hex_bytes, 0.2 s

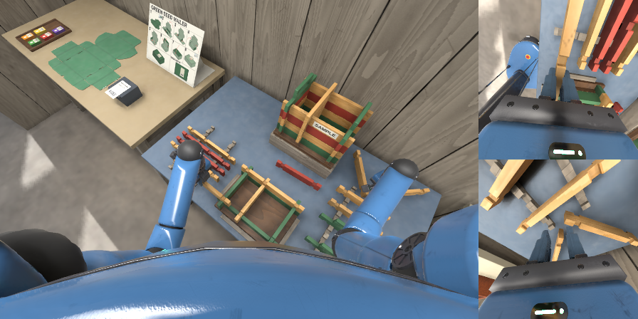R 552 833 289, 18 98 1, -41 7 91, 33. L -148 788 325, -1 100 0, 63 0 78, 14. Base. Head 0 62. Camera 927, 0 88 47, 100 0 0

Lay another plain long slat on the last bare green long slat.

5C178F8D5823761A09A775458127EC800800800FFF800800800800800
